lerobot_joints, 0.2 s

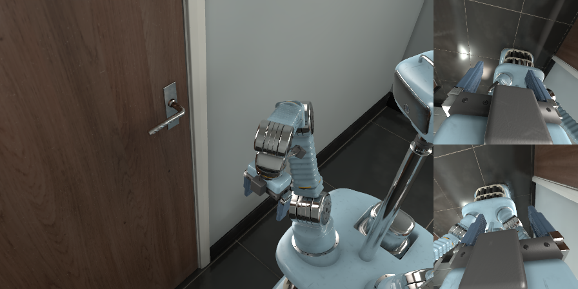R joints -17 -3 16 77 -18 116 25, 321 -203 905, 0 0 -100, 0 -100 0, 94. L joints -38 14 -18 56 -16 116 14, 425 202 905, 0 0 -100, 0 -100 0, 94. Torso joints 190. Camera 843 151 1749, -49 -49 -72, -71 70 0
{"right_j1.pos": -16.5, "right_j2.pos": -3.3, "right_j3.pos": 15.6, "right_j4.pos": 76.7, "right_j5.pos": -17.9, "right_j6.pos": 116.2, "right_j7.pos": 25.5, "right_grip.pos": 100, "left_j1.pos": -37.6, "left_j2.pos": 14.2, "left_j3.pos": -17.7, "left_j4.pos": 56.0, "left_j5.pos": -16.3, "left_j6.pos": 116.4, "left_j7.pos": 13.5, "left_grip.pos": 100, "t1.pos": 190.3}

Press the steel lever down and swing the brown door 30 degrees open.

{"right_j1.pos": -17.1, "right_j2.pos": -3.7, "right_j3.pos": 14.8, "right_j4.pos": 77.7, "right_j5.pos": -17.8, "right_j6.pos": 115.6, "right_j7.pos": 25.4, "right_grip.pos": 100, "left_j1.pos": -37.9, "left_j2.pos": 13.8, "left_j3.pos": -18.4, "left_j4.pos": 57.1, "left_j5.pos": -16.2, "left_j6.pos": 115.8, "left_j7.pos": 13.5, "left_grip.pos": 100, "t1.pos": 217.2}
